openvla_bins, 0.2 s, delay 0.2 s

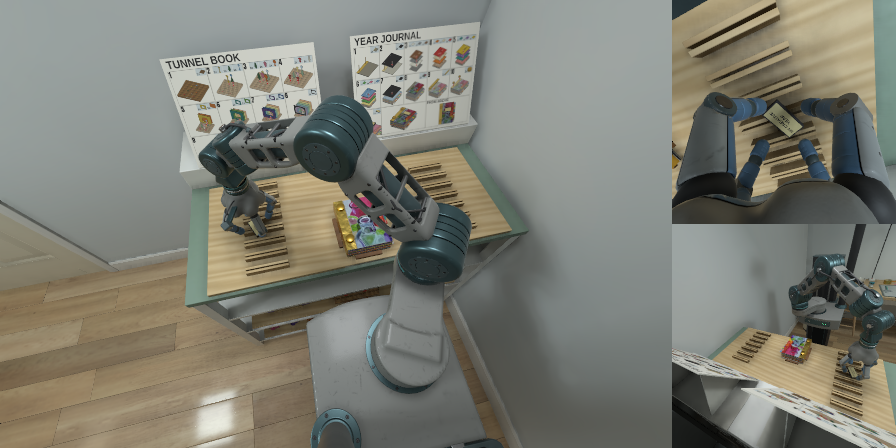R -238 -6 791, 0 53 85, -60 -68 42, 68, tips 0 -44 157, 43 0 158, 0 43 158, -44 0 157. Base. Head -10 58. Camera 739, 0 -53 -85

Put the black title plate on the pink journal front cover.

128 131 132 128 128 128 109 128 128 128 128 128 128 128 128 128 128 128 128 128 128 128 128 128
